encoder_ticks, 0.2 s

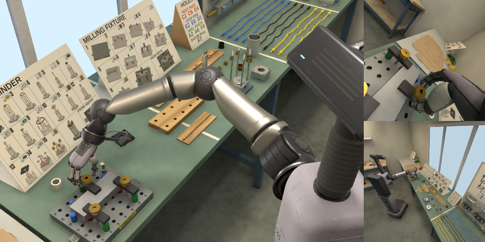R joints 124 61 36 73 -37 -46 -54, 560 -352 938, 1 0 -100, 79 62 1, 36, tips 12 15 104, 20 64 105, 5 63 105, -8 34 53. Torso joints 752. Base. Camera 423 474 1819, -12 -75 -65, -99 17 -1
3457,2748,2457,2877,1630,1523,1435,36,12,15,104,20,64,105,5,63,105,-8,34,53,752,0,0,2048

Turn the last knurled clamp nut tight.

3457,2748,2457,2877,1630,1523,1434,36,13,15,104,20,64,105,5,63,105,-8,34,55,752,0,0,2048
